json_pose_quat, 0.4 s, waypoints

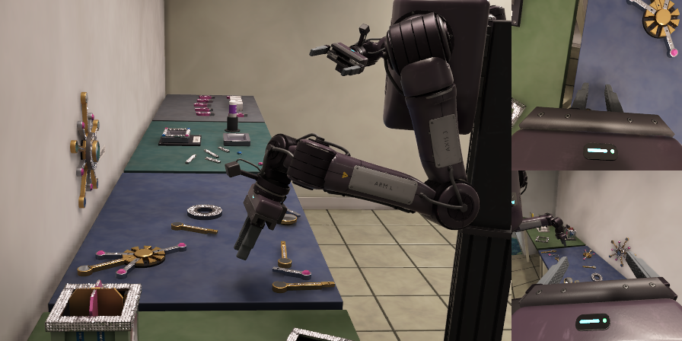R 327 -340 400, 41 91 -7, 85 -35 39, 110. L 362 333 84, 35 17 -92, 44 -90 0, 30. Base. Camera 38 1343 539, 28 -92 -27, -96 -29 3
{"right": {"position": [0.327, -0.340, 0.400], "rotation": [0.248, -0.521, -0.515, -0.634], "gripper": 0.110}, "left": {"position": [0.362, 0.333, 0.084], "rotation": [0.043, -0.954, -0.222, -0.196], "gripper": 0.030}, "base": [0.000, 0.000, 0.000]}

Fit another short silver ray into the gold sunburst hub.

{"right": {"position": [0.330, -0.347, 0.397], "rotation": [0.251, -0.521, -0.513, -0.635]}, "left": {"position": [0.364, 0.328, 0.085], "rotation": [0.046, -0.954, -0.221, -0.195]}, "base": [0.001, -0.002, 0.000]}
